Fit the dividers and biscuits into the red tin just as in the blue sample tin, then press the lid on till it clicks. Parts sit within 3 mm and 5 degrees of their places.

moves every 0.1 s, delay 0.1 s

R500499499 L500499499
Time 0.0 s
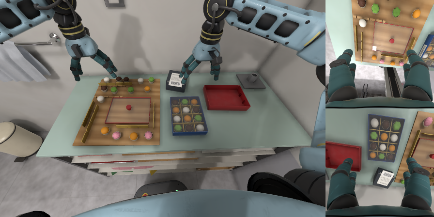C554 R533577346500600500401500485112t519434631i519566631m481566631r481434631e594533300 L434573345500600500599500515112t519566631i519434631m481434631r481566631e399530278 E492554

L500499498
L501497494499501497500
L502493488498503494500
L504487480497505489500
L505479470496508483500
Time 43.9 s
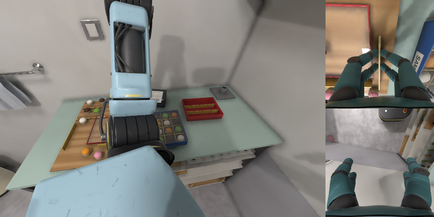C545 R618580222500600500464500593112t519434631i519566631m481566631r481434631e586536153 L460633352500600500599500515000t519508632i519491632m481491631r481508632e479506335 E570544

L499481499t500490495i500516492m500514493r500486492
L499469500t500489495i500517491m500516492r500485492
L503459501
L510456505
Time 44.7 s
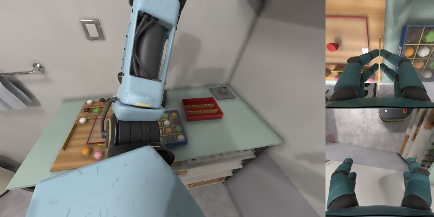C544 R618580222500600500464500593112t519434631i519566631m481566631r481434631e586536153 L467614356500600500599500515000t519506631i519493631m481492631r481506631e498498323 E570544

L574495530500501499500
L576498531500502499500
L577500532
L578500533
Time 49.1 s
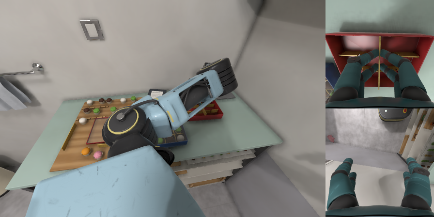C545 R618580221500600500464500593112t519434631i519566631m481566631r481434631e586536153 L558628397500600500599500512000t519506631i519493631m481492631r481506631e536546328 E570544

L499511499
L499511499
L499510499
L499509499
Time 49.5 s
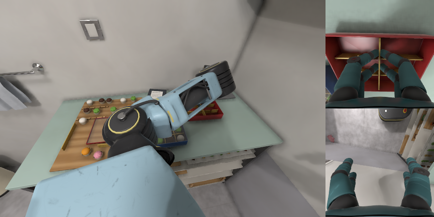C545 R618580221500600500464500593112t519434631i519566631m481566631r481434631e586536152 L558632397500600500599500512000t519506631i519493631m481492631r481506631e536548329 E570544

hold
L499502499
hold
hold
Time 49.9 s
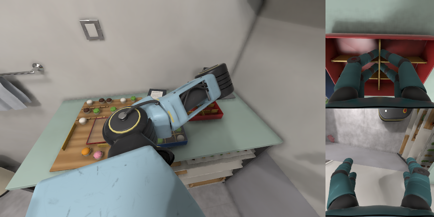C545 R618580221500600500464500593112t519434631i519566631m481566631r481434631e586536152 L558634397500600500599500512000t519506631i519493631m481492631r481506631e535550329 E570544

L499500499t500495498i500508496m500508496r500493496
Lt500499500i500499500m500501500r500501500
Lt500502500i500498500m500498500r500502500
Lt500504500i500496500m500496500r500504500
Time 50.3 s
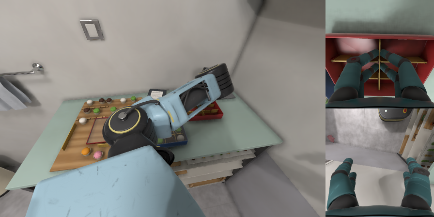C545 R618580221500600500464500593112t519434631i519566631m481566631r481434631e586536153 L558634397500600500599500512000t519507631i519491631m481491631r481508631e536550329 E570544

Lt500506500i500495500m500494500r500506500
Lt500506500i500495500m500494500r500506500
Lt500504500i500497500m500497500r500504500
hold
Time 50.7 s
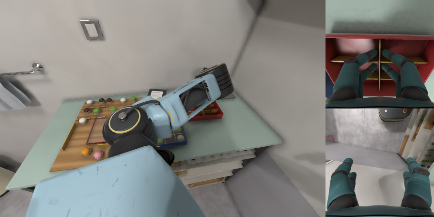C545 R618580221500600500464500593112t519434631i519566631m481566631r481434631e586536152 L558634397500600500599500512011t519513631i519486631m481486631r481513631e535550329 E570544

L499498499
L499496499
L499489499
L499478499
L495467498
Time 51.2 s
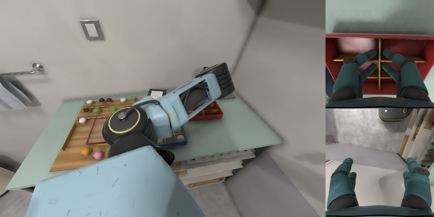C545 R618580221500600500464500593112t519434631i519566631m481566631r481434631e586536152 L558633397500600500599500512012t519514631i519486631m481485631r481514631e536549329 E570544

L489460496500498500500
L475460493500494500500
L456466488500489500500
L438474483500484500500
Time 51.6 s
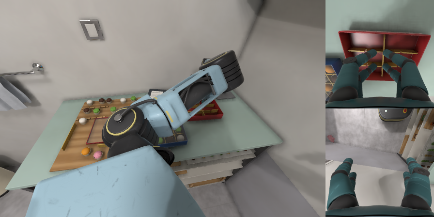C545 R618580221500600500464500593112t519434631i519566631m481566631r481434631e585536153 L553620396500600500599500516012t519514631i519486631m481485631r481514631e536540326 E570544

L425479478499481500500
L420483474499479501500
L420485470499478501500
L421488467499477501500e489471489
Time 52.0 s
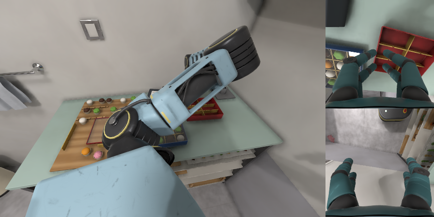C545 R618580221500600500464500593112t519434631i519566631m481566631r481434631e586536153 L530614389501600500593499536012t519514631i519486631m481485631r481514631e535527320 E570544

L423492464499477501500e487474492
L423496460499476501500
L424499456499476501500
L424501455499475501500
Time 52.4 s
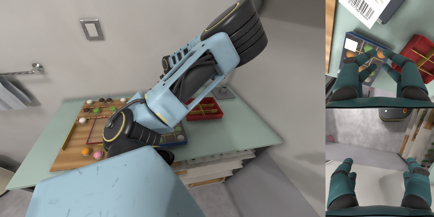C545 R618580221500600500464500593112t519434631i519566631m481566631r481434631e586536153 L505611377502600501580498560012t519514631i519486631m481485631r481514631e531517317 E570544

L425502456499474501500
L424504460499472501500
L421504466499471501500
L418505471498470501500
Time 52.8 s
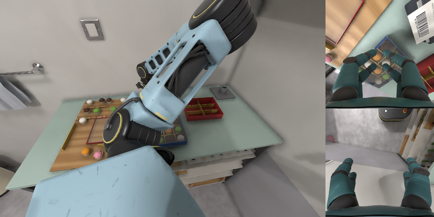C544 R618580222500600500464500593112t519434631i519566631m481566631r481434631e586536153 L480611363502600501559498581012t519514631i519486631m481485631r481514631e524511319 E570544

L418505473499471501500
L420505470499472502500
L423505463499472502500
L430504453499472502500
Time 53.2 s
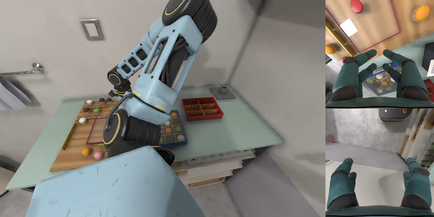C545 R618580221500600500464500593112t519434631i519566631m481566631r481434631e586536153 L454613353502600501530499596012t519514631i519486631m481485631r481514631e512511331 E570544

L438505443499473502500
L451506438499475502500
L465508438499477501500
L478510449499483501500
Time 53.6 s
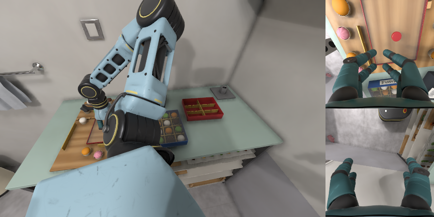C545 R618580222500600500464500593112t519434631i519566631m481566631r481434631e586536153 L435615336501600501500499600012t519514631i519486631m481485631r481514631e497513340 E570544

L488512466499489501500
L494511481
L497508492
L498504497500499501500
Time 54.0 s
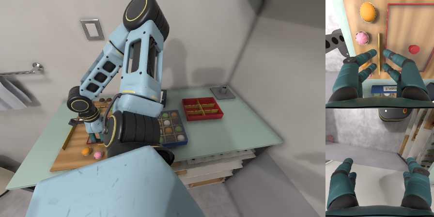C545 R618580222500600500464500593112t519434631i519566631m481566631r481434631e586536153 L432619325501600500487500599012t519514631i519486631m481485631r481514631e487515343 E570544

hold
hold
hold
L499504499
L499509499
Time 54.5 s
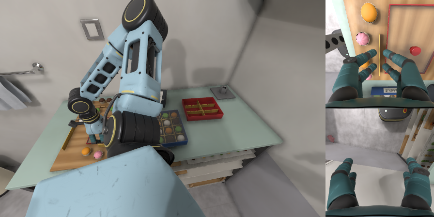C545 R618580222500600500464500593112t519434631i519566631m481566631r481434631e586536153 L431619324500600500486500599012t519514631i519486631m481485631r481514631e486516343 E570544

L499520498
L499528498
L499530498500499500500
L499527499
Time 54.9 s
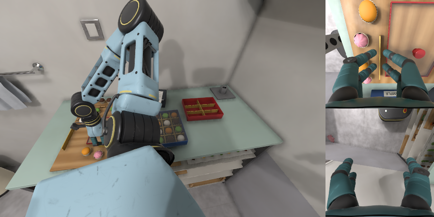C545 R618580222500600500464500593112t519434631i519566631m481566631r481434631e586536153 L431625324500600500486500599012t519514631i519486631m481485631r481514631e482518345 E570544

L500518499
L500510499
hold
hold
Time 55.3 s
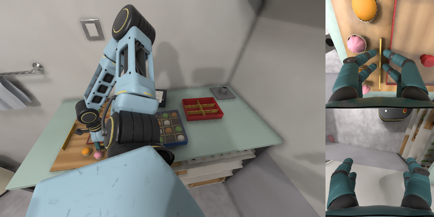C545 R618580222500600500464500593112t519434631i519566631m481566631r481434631e586536153 L431632324500600500486500599012t519514631i519486631m481485631r481514631e477521347 E570544

hold
L500500500t500495500i500505500m500504500r500496500
L501501500
Li500505500m500504500r500496500
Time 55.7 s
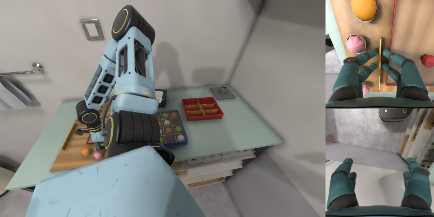C545 R618580222500600500464500593112t519434631i519566631m481566631r481434631e586536153 L431632324500600500485500599008t519512631i519488631m481487631r481513631e477521347 E570544

Lt500495500i500505500m500504500r500495500
Lt500495500i500505500m500504500
L500499500t500495500i500505500m500504500r500496500
L500497500t500501500i500500499m500502500r500495500
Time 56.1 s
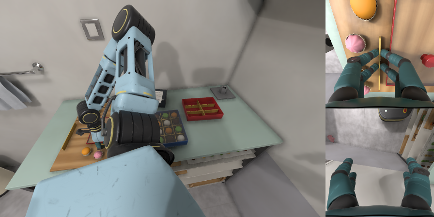C545 R618580222500600500464500593112t519434631i519566631m481566631r481434631e586536153 L432633324500600500486500599000t519508631i519492632m481491631r481508631e477521347 E570544

L500492499t500496498i500507497m500506498r500494498
L499479499t500492495i500514493m500511494r500489494
L499466500t500488494i500518491m500516491r500485491
L501458505500499500500r500486492
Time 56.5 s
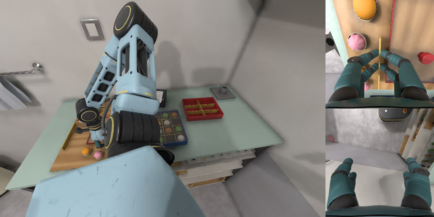C545 R618580222500600500464500593112t519434631i519566631m481566631r481434631e586536153 L432629324500600500486500599000t519507631i519493631m481492631r481507631e479520346 E570544

L504457514500496500500m500515493
L511465532500490500500m500514493
L520475549499484500500
L535485559499478499500
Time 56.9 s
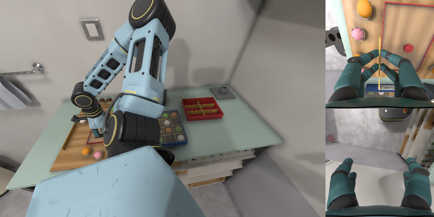C544 R618580222500600500464500593112t519434631i519566631m481566631r481434631e586536153 L434616331499600500479499598000t519507630i519493631m481492630r481506630e491514342 E570544

L549491561500475499500
L563494553501474499500
L573495544501474499500
L580496532501473499500
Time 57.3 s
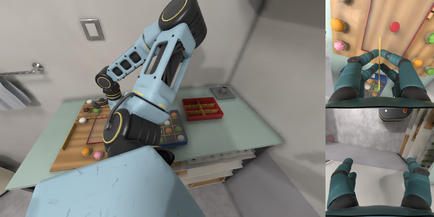C545 R618580222500600500464500593112t519434631i519566631m481566631r481434631e586536153 L450612350499600500453500588000t519507630i519493631m481492630r481506630e509515336 E570544

L584497524500473499500
L586499518500472499500
L586500517500472499500
L584501520501472498500
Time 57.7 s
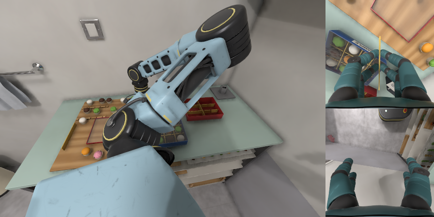C545 R618580222500600500464500593112t519434631i519566631m481566631r481434631e586536153 L477611360498600500428499570000t519507630i519493631m481492630r481506630e529519322 E570544

L583501526501473498500
L582501531500475498500
L583501534500476498500
L583502533500477498500
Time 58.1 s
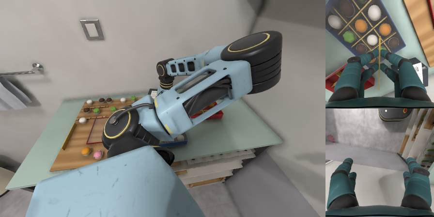C544 R618580222500600500464500593112t519434631i519566631m481566631r481434631e586536153 L504612369498600500411499545000t519507630i519493631m481492630r481506630e540527309 E570544

L584503530501478498500
L585506526501479498500
L586508521501480498500e506523504
L587509516501480498500e504523508
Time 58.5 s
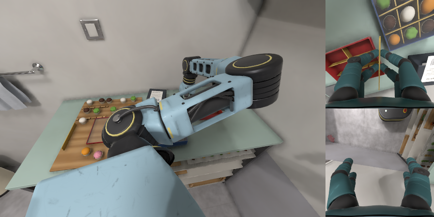C545 R618580221500600500464500593112t519434631i519566631m481566631r481434631e586536153 L532613379498600499402498521000t519507630i519493631m481492630r481506630e544535307 E570544

L587509512501481498500e502523511
L584510508501482498500
L576512505501483498500
L557513502501488498500
